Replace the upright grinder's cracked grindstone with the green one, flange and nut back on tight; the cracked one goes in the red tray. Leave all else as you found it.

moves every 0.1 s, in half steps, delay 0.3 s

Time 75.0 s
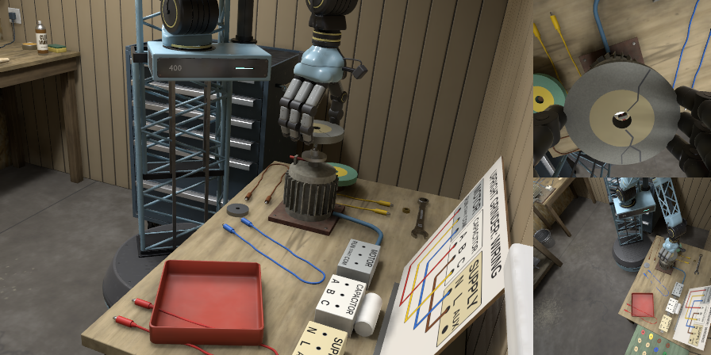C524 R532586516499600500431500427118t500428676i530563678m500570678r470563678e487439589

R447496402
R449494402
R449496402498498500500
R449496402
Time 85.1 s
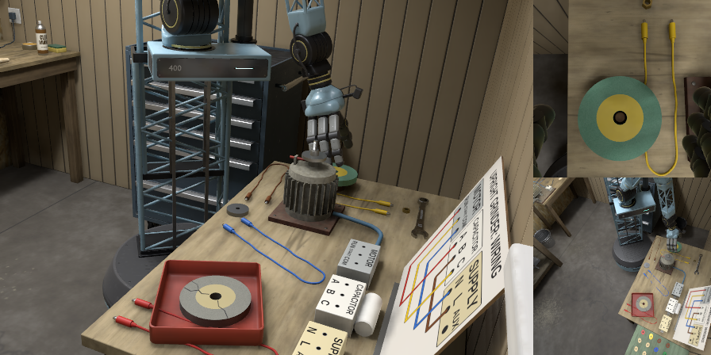C524 R556617564534592483456500410148t500413676i530584678m500585678r470584678e496444589

R496544504
R498534502t500508502i500496501m500495501r500496501
R500518500t500499500i500500499m500499500r500500499
Rt500501500i500499500m500499500r500499500
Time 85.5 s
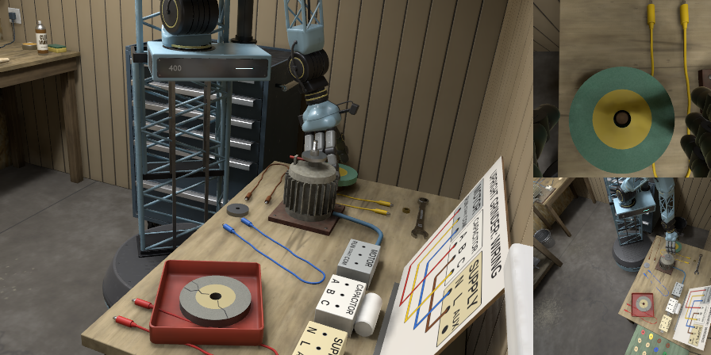C524 R555629565534592483456500410141t500418677i530582679m500582678r470582679e503452581

Rt500508502i500496501m500496501r500496501
Rt500500499i500498500m500499500r500499500
Rt500502498i500496499m500496499r500496499
Rt500503498i500494499m500494499r500494499
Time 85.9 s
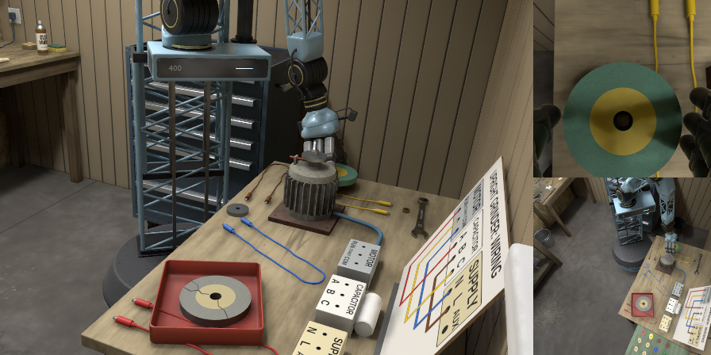C524 R555632565534592483456500410137t500419677i530581678m500580679r470581678e505456578

Rt500507499i500491499m500491499r500491499
Rt500508500i500490500m500490500r500490500
Rt500508500i500489500m500501500r500489500
Rt500496500i500489500r500489500
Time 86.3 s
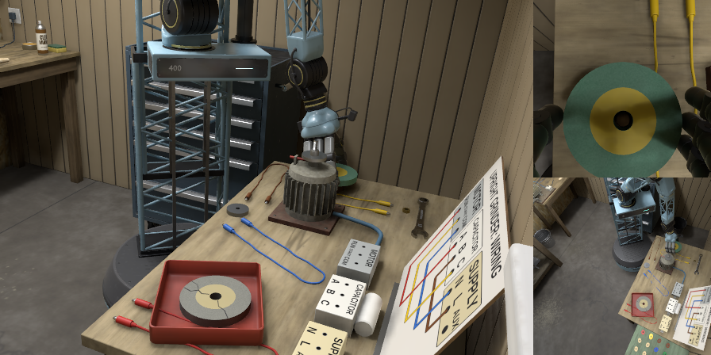C524 R555632565534592483456500410126t500424676i530574678m500574678r470574678e505456578

Rt500496500i500497500m500498500r500496500
Rt500507502i500496501m500492501r500497501
Rt500522502i500494501m500487501r500495501
Rt500529502i500490501m500486502r500491501
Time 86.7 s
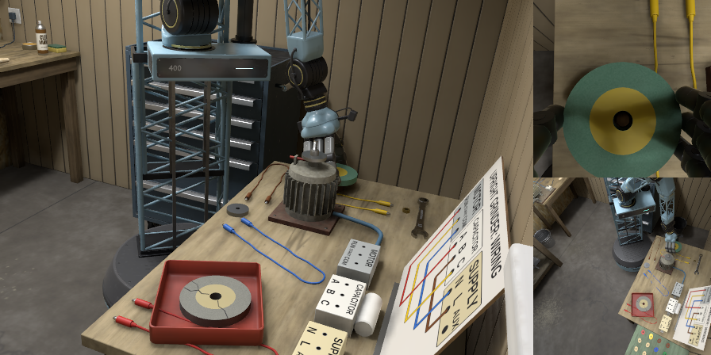C524 R555632565534592483456500410124t500426676i530564678m500573678r470564678e505456578

Rt500526501m500486501r500490500
Rt500528500i500486500m500482501r500486500
Rt500527500i500485500m500481501
hold
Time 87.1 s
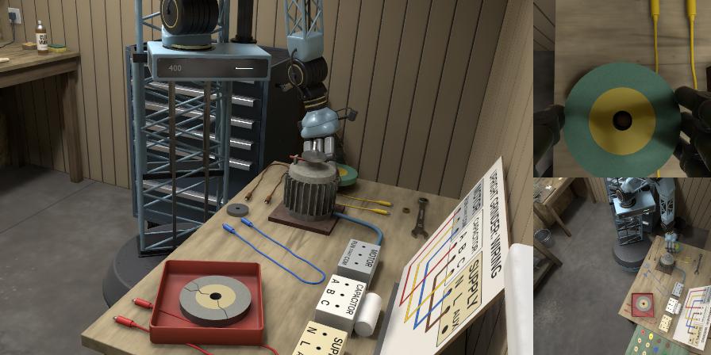C524 R555632566534592483456500410118t500429677i530564678m500570678r470564678e505456578

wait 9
R500498498
R500490498
R500478500
R498466502
R498458502
R500458500
R500464500
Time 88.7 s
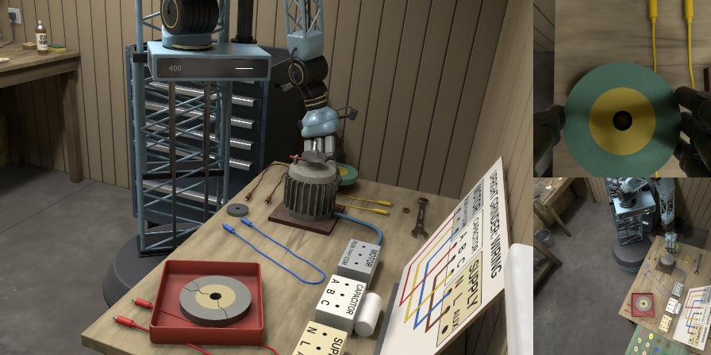C524 R555631565534592483455500410118t500429676i530564678m500570678r470563678e504454579

R500478500
hold
hold
hold
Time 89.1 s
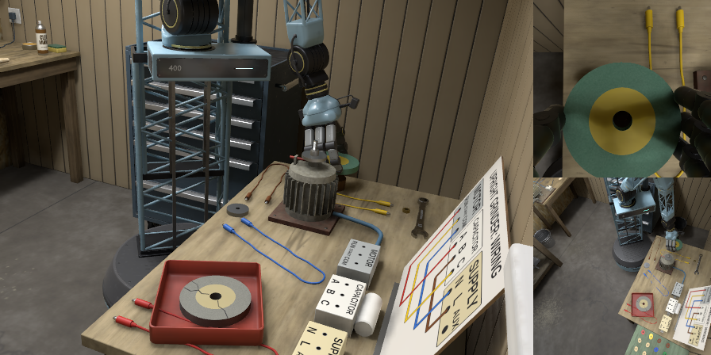C524 R555623565534592483456500410118t500429676i530564678m500570678r470563678e500448584

hold
R498472500500504500500
R498444498500508500500
R498412496498512500500
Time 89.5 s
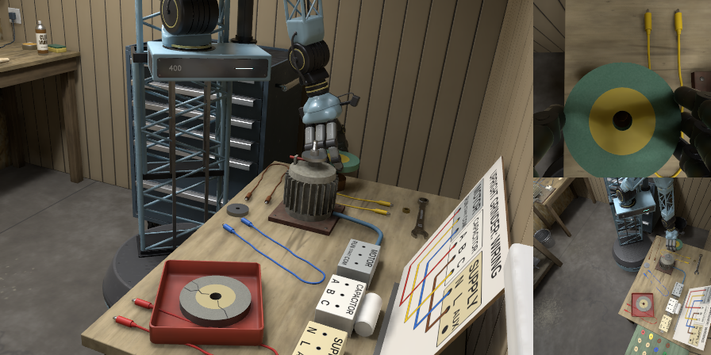C524 R555623565534592483456500410118t500429676i530564678m500570678r470563678e499448585

R496398494498516500500
R496394490500516500500
R492398486500516500500
R484408468500518500500
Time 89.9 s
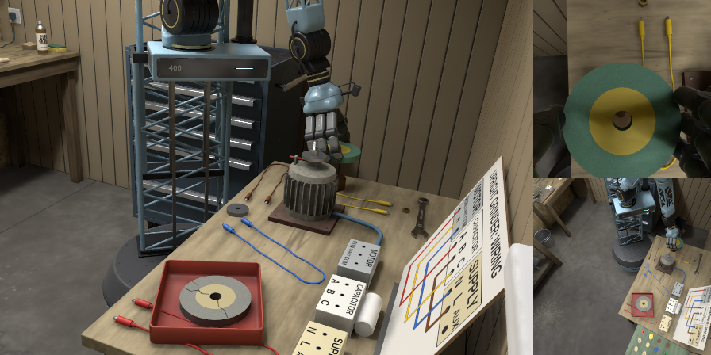C524 R555613565533592481451500413118t500429676i530563678m500570678r470563678e495441593

R474416446498520500500
R463438422498520502500
R455462406498520502500
R453486400500518502500e486504466
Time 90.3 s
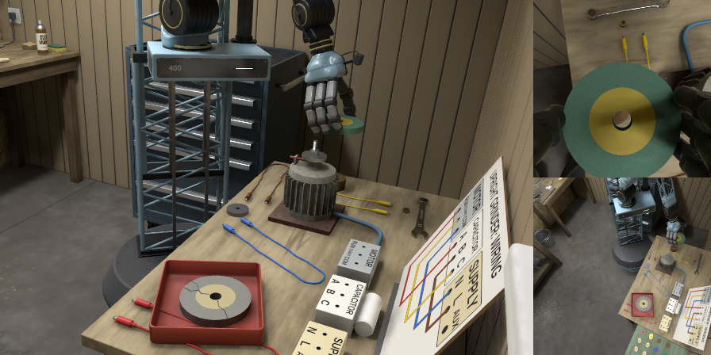C524 R553593562531592477442500419118t500429676i530563678m500570678r470563678e486429613

R453496398498516500500e486510450
R453500404498514500500e490512450
R459500416498512500500e494512460
R469502434498510500500e498512466
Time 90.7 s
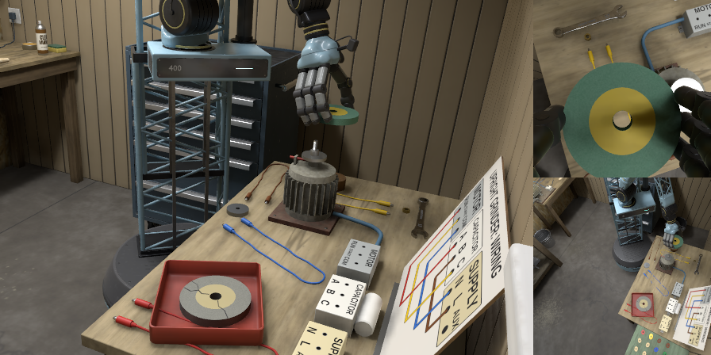C524 R545585545527592473431499427117t500429676i530563678m500570678r470563678e481427615

R472508448498508500500e502512470
R480514464
R490520482500502500500
R496516494
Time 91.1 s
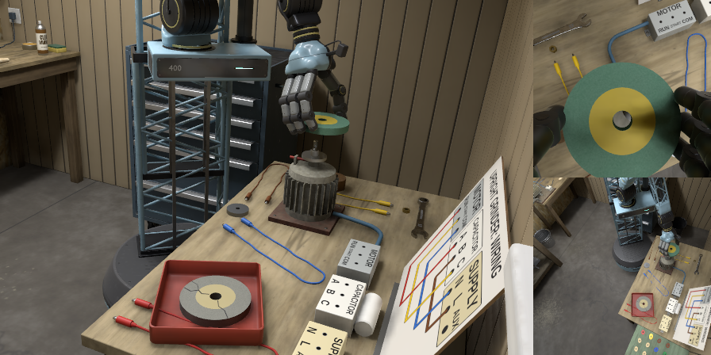C524 R536585527525592470425499434118t500429676i530563678m500570678r470563678e480429606

hold
R500498500
hold
hold
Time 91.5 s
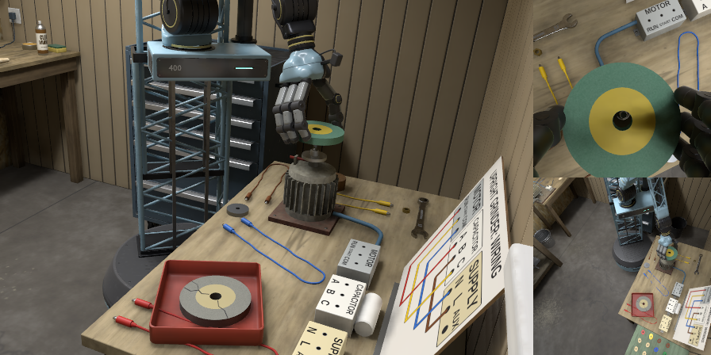C524 R534589522524592470424499435118t500429676i530563678m500570678r470563678e480432600

R498498500
R498502500
R500506498
R500510498
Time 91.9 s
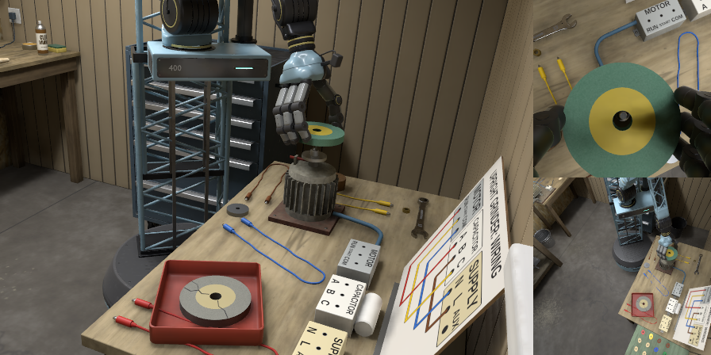C524 R534590522524592470424499435118t500429676i530563678m500570678r470563678e480432600

R500510498
R498510500
R500508500
R500508500
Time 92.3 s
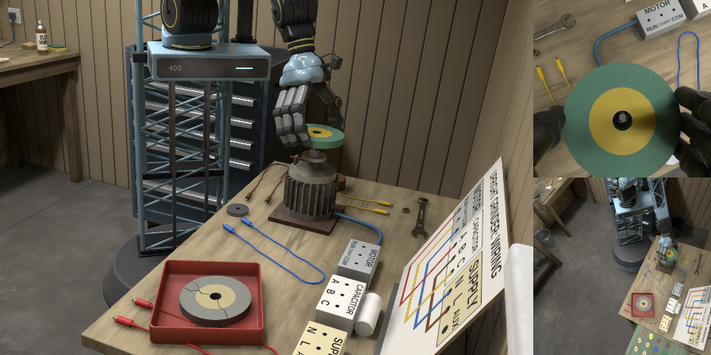C524 R534591522524592469424499435118t500429676i530563678m500570678r470563678e481432599

R500508500
R498510500
R498510502
R498510502
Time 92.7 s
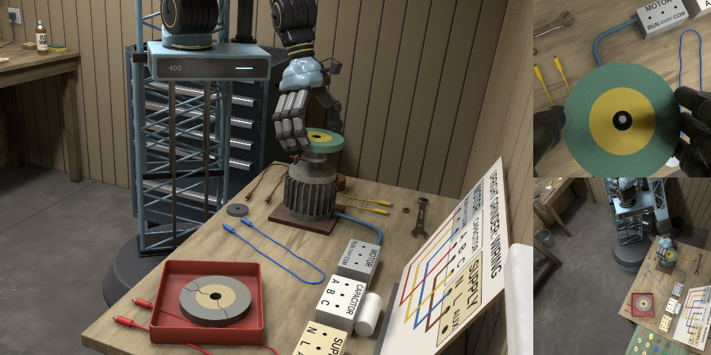C524 R534593521524592470424499435118t500429676i530563678m500570678r470563678e481434597

R500510502
R500510500
R500508500
R498508500
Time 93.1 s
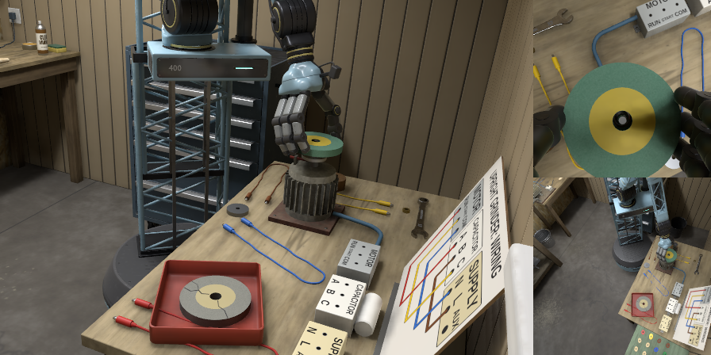C524 R534596521524592470424499435118t500429676i530563678m500570678r470563678e482435595

R498510502
R498510502
R500510500
R500510500
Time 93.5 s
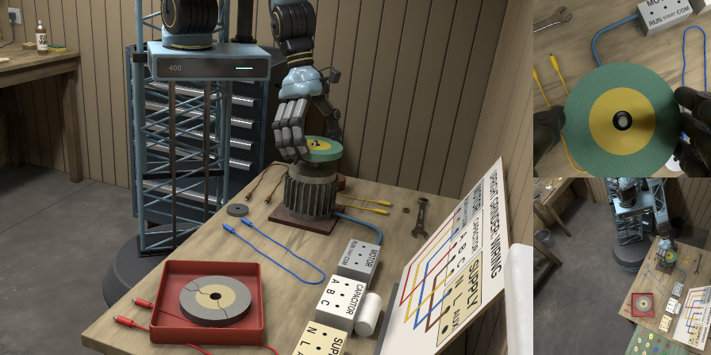C524 R534598521524592469424499435118t500429676i530563678m500570678r470563678e482436592

R500508500
R500498500
hold
hold
